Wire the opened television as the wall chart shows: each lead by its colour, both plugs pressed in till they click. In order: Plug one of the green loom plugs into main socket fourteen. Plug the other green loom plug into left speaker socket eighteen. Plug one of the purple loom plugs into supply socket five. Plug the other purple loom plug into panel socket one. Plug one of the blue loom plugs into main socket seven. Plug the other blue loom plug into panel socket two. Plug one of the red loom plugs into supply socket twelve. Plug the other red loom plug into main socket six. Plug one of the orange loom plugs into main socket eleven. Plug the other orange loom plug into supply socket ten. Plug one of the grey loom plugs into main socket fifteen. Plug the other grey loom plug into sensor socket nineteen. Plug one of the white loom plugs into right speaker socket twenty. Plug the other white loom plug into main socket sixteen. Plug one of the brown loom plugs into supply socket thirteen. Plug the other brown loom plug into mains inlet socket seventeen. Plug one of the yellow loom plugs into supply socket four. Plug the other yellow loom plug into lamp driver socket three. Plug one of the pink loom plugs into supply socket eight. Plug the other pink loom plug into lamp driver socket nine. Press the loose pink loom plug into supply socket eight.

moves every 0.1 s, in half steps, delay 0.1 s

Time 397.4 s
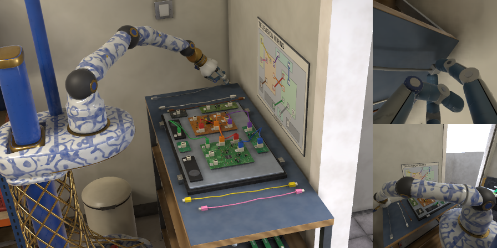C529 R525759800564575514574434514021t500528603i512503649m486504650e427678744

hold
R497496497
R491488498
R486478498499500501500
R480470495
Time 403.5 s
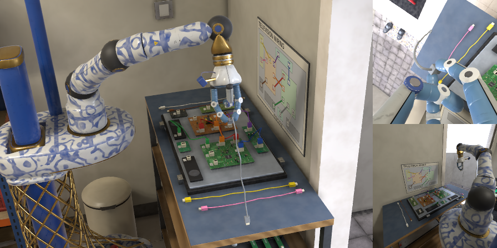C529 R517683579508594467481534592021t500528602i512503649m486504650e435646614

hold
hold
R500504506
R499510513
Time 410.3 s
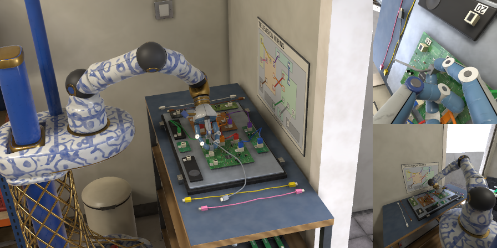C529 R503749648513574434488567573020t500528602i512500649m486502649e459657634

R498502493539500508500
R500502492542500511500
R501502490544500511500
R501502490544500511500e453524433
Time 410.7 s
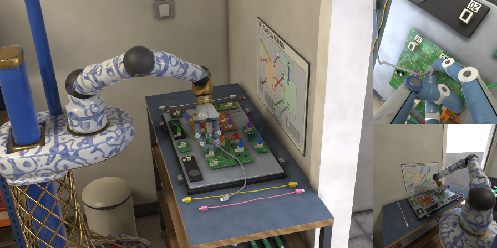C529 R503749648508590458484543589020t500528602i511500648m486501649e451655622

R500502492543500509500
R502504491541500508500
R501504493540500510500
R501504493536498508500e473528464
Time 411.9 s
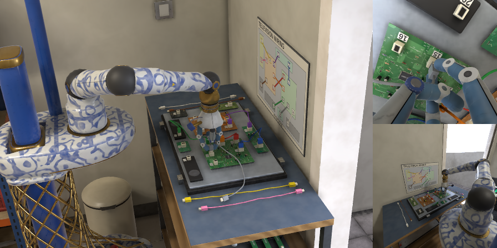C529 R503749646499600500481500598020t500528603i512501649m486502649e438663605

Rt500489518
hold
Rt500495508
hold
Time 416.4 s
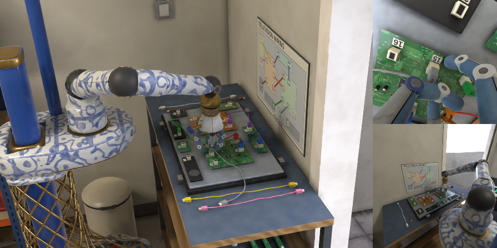C529 R503753646497600499489500599038t500528602i523512647m477512647e440664606

hold
Rt500500501
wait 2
R499496504
R499488510
R499476518
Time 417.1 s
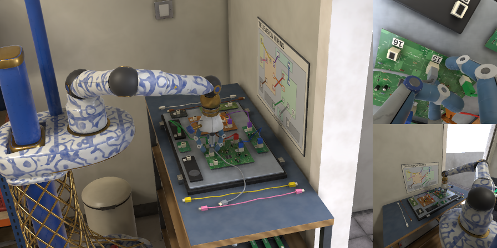C529 R503753647497600499489500599038t500528602i523513647m478513647e440664606

R500462524
R498442526
R498424523
R498414517501506501500
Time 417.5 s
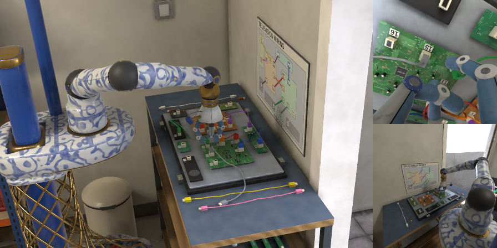C529 R503745651497600499489500599037t500528602i523513647m478513647e440659608

R500412508499514501500
R501422499497526503500
R500436494497536503500
R501454490496542502500
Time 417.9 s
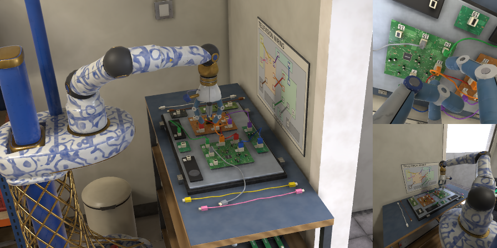C529 R503726653496600499500501600038t500528602i523513647m477513647e437650612

R502470489494540503500
R502482491497530503500
R501490496499518501500
R500494497499508501500
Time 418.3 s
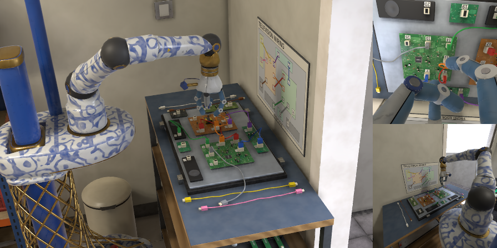C529 R503718651494600497529504596038t500528602i523513647m477513647e435644616

hold
hold
hold
B500497500
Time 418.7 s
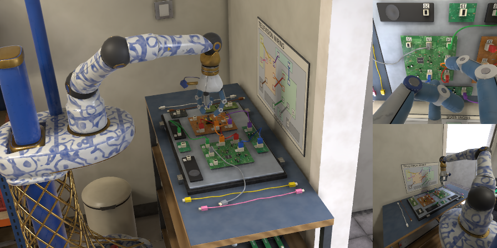C529 R503718651493600497531505595038t500528602i523513647m477513647e435644616

B500487500
B500476500
B500472500
B500476500
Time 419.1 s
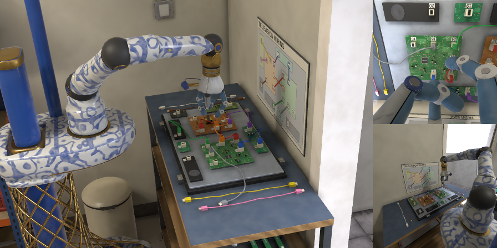C529 R504718646493600497531505595038t500528602i523513647m477513647e437644611

B500487500
hold
hold
hold
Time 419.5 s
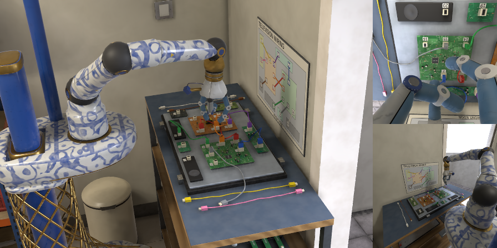C529 R505718640493600497531505595038t500528602i523513647m477513647e438644604

hold
hold
hold
hold
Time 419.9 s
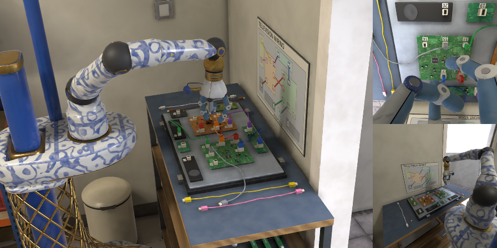C529 R506718639493600497531505595038t500528602i523513647m477513647e438644604

R502496504
R503488511
R508478518
R509468522
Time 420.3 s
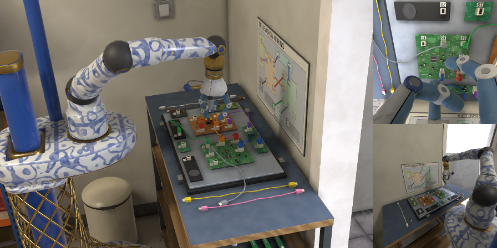C529 R506716641493600497531505595037t500528602i523513647m477513647e438644605

R510462525
R508460527
R507466520
R505476513
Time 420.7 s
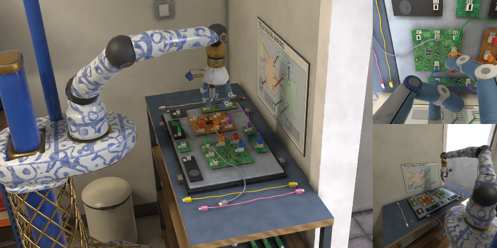C529 R508708646493600497531505595038t500528602i523513647m477513647e440641609

R503488506
R501496501
hold
hold
hold
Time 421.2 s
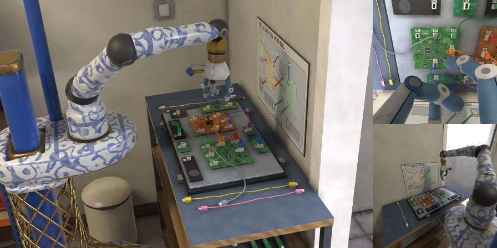C529 R509705647493600497531505595038t500528602i523513647m477513647e441640611

hold
R499496499500502500500
R497486494500510497500
R495472487500520494500
R491458481501528493500
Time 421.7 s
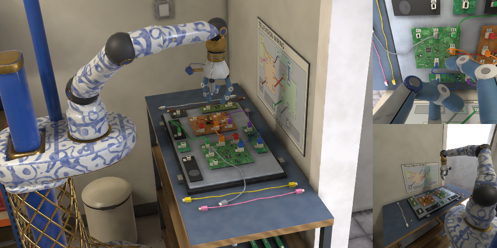C529 R508703647495600497536504593037t500528602i523513647m477513647e440639611

R488446478501538490500e457472496
R482434475501546487500e448466498
R476424476502554486500e438458506
R471418476502564486500e430454514
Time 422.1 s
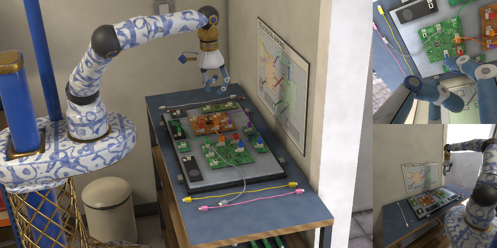C529 R505688641504600499568498574038t500528602i523513647m477513647e427630611

R467414480504572484500e426450524
R464414486504576484500e425450537
R459416495504582484500e424450553
R459424506505588486500e429452568
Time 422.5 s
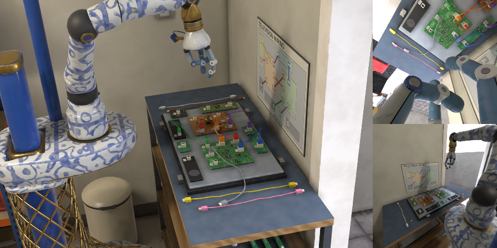C529 R498671638514599497594487532038t500528602i523513647m477513647e414622616

R463438517504592487500e441454582
R470456527504594490500e455460594
R479474535504598490500e472468607
R496490548500600489500e494476622
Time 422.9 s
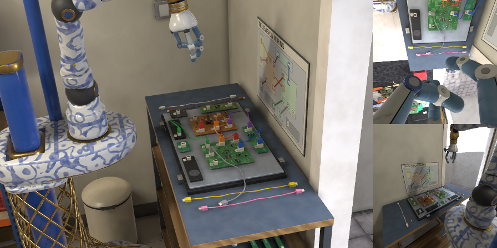C529 R490659643519597487586477454038t500528602i523513647m477513647e399610639

R522502571492590485500e524486633
R548512584482576484500
R562522560479570484500e569514620
R564524504482566484500e577524582
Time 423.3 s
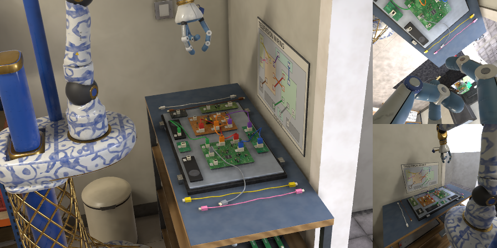C529 R499661657515593466540462416038t500528602i523513647m477513647e409610668

R557528452485564486500e581528545
R552534428488560489500e583530519
R547542419491556492500e588534502
R544552410493556493500e590538485
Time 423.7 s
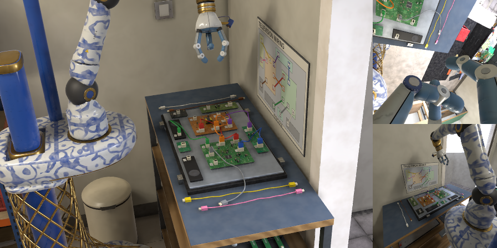C529 R509668646504589454500454411038t500528602i523513647m477513647e423615675

R537560404494556495500e585540469
R527566400496552496500e577540457
R518570397497550494500e570542445
R510570398500548494500e560542438
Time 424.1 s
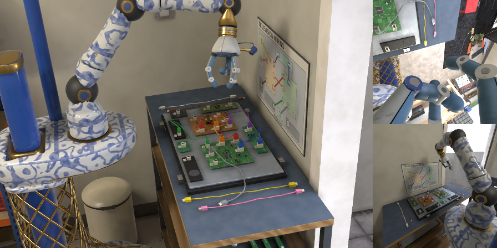C529 R516683625485587453463451421038t500528602i523513647m477513647e443625669

R500570400501546496500e551542433
R493566407500542497500e541540432
R489562414501540496500e532538432
R485556424503536497500e523534437
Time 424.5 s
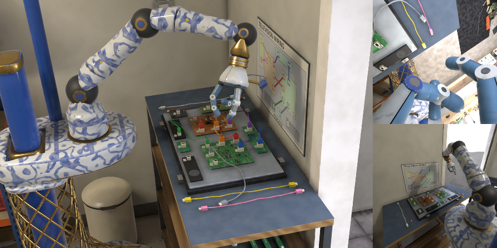C529 R516699604471588462437453439037t500528602i523513647m477513647e456635654

R481552431503532497500e516530441
R482546440503528497500e509526449
R482536454501522499500e505522459
R487526467501516499500e501516469
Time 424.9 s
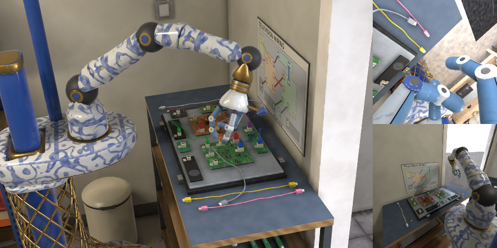C529 R512711589464589473422455456038t500528602i523513647m477513647e460644639

R491518478501512499500
R494510489
hold
hold
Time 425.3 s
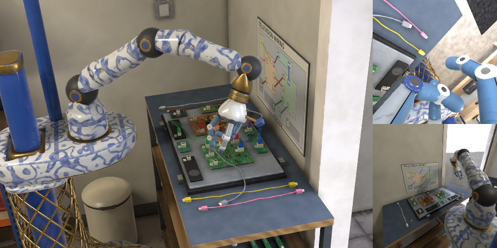C529 R510714586463590475420456460038t500528602i523513647m477513647e461646636

hold
R501500499
R500506500
R500516500
R500532500
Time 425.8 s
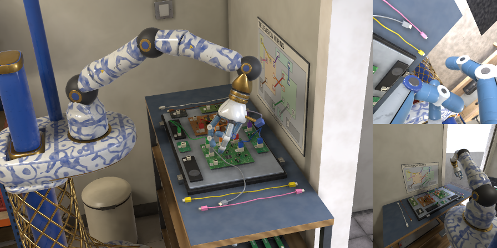C529 R510715586463590475420456460038t500528602i523513647m477513647e461646636

R500546500
R501558499501500499500
R501568499
R499572499
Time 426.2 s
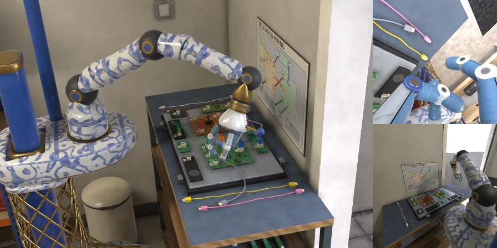C529 R510726585463590476419456460038t500528602i523513647m477513647e463650636

R499572499
R500570500
R500570500
R500562500
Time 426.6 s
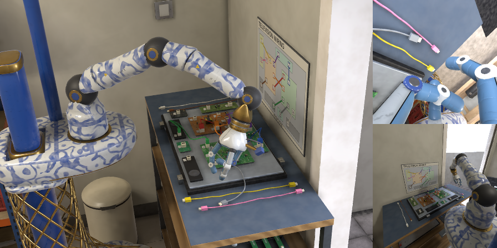C529 R510742585463590476419456460038t500528602i523513647m477513647e467656635

R501550499
R501534499
R500522500501500499500e498506493
Re497500492
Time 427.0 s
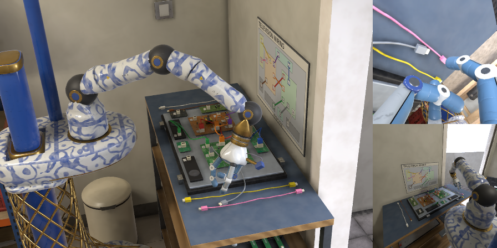C529 R510752585463590476419456460038t500528602i523513647m477513647e468660634

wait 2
R500500500
R500500500
R500500503 B500499500
R499500507 B500497500
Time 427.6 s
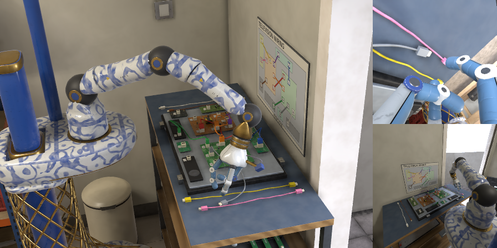C529 R510753585464590476419457460038t500528602i523513647m477513647e468660633

R496500510 B500495500
R496498513 B500493500
R498498517 B500491500
R497500519 B500489500
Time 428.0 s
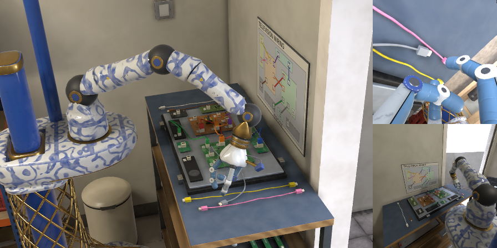C529 R510753585464590476419457460038t500528602i523513647m477513647e468659633

R495500523 B500488500
R495500526 B500487500
R493500529 B499486500
R494500527 B499485500
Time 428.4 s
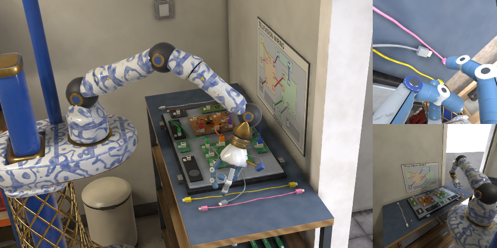C529 R511753585464590476419457460038t500528602i523513647m477513647e469655630

R494498530 B500484500
R494500530 B500485500
R494500530 B500485500
R494498530 B500485500
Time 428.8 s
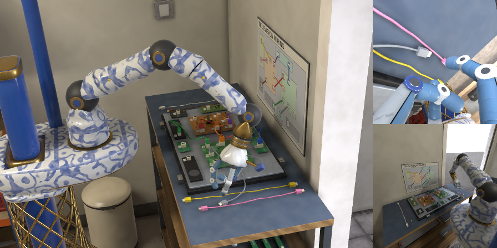C529 R510753585464590476419457460037t500528602i523513647m477513647e470653628

R494500527 B500485500
R495500526 B500486500
R494500524 B500488500
R495498520 B499490500
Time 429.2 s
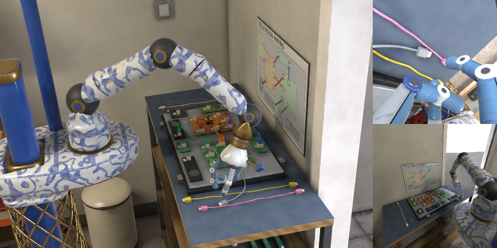C529 R511753585464590476419457460038t500528602i523513647m477513647e470651625

R497498519 B499491500
R498500514 B500492500
R499500510 B500494500
R499500504 B500497500
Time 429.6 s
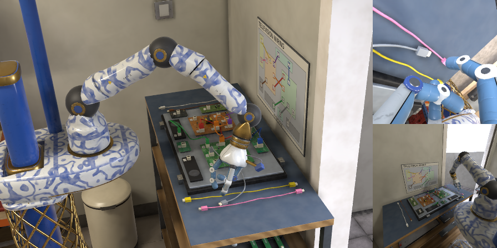C529 R511753585464590476419457460038t500528602i523513647m477513647e471649623

hold
R500500503
hold
hold
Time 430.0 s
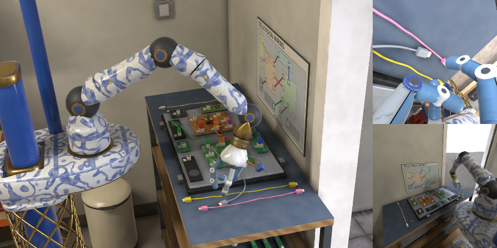C529 R511753585464590476419457460038t500528602i523513647m477513647e471649623

hold
R501506501499500504500
R506512503498502509500
R511522502496502516500
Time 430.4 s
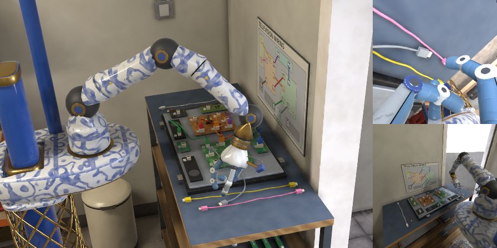C529 R511754585462589476420455461038t500528602i523513647m477513647e472650623

R513532504494504522500
R514538505494504524500
R513538504494504522500
R507534501495502514500
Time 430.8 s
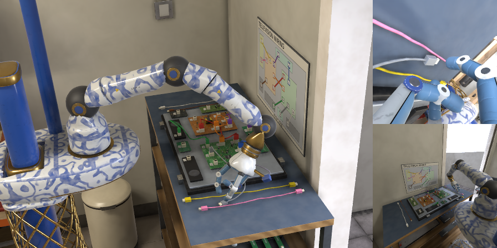C529 R513761586447581474427441465038t500528602i523513647m477513647e478666623

R501526501498500509500
R501518501
R500512500
hold
